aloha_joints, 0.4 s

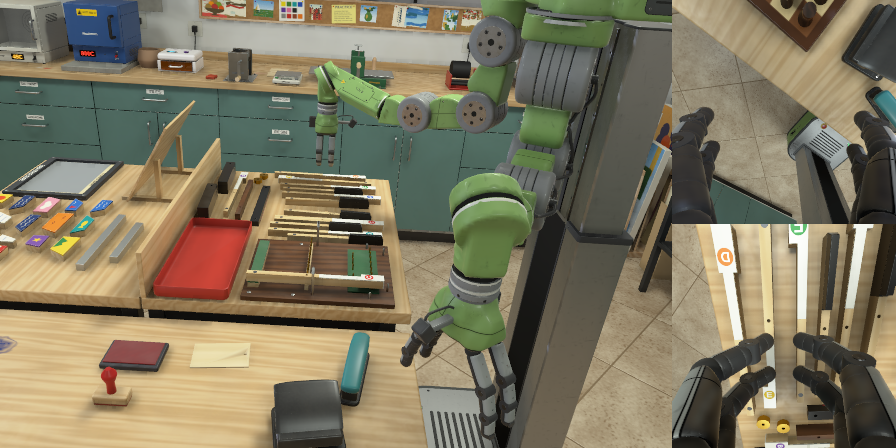R joints 34 5 60 39 132 133 7, 483 -465 95, -1 1 -100, -1 100 1, 17, tips 18 -17 147, 18 17 147, -18 16 147, -18 -17 146. L joints 65 -13 87 39 61 -149 123, 264 586 173, 0 0 -100, 60 -80 0, 126, tips 18 74 147, 18 -74 147, -18 -74 147, -18 74 147. Torso joints 747. Base. Camera 431 1143 677, 0 -90 -45, -100 -3 6
[1.132, -0.221, 1.520, 0.672, 1.067, -2.604, 2.146, 1.00, 0.018, 0.074, 0.147, 0.018, -0.074, 0.147, -0.018, -0.074, 0.147, -0.018, 0.074, 0.147, 0.594, 0.080, 1.052, 0.687, 2.301, 2.314, 0.120, 0.14, 0.018, -0.017, 0.147, 0.018, 0.017, 0.147, -0.018, 0.016, 0.147, -0.018, -0.017, 0.146, 0.747, 0.000, 0.000, 0.000]

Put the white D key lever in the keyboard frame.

[1.133, -0.219, 1.526, 0.668, 1.071, -2.608, 2.148, 1.00, 0.018, 0.074, 0.147, 0.018, -0.074, 0.147, -0.018, -0.074, 0.147, -0.018, 0.074, 0.147, 0.704, 0.273, 0.823, 0.582, 2.446, 2.066, 0.162, 0.14, 0.018, -0.017, 0.147, 0.018, 0.017, 0.147, -0.018, 0.017, 0.147, -0.018, -0.017, 0.146, 0.746, 0.000, 0.000, 0.000]
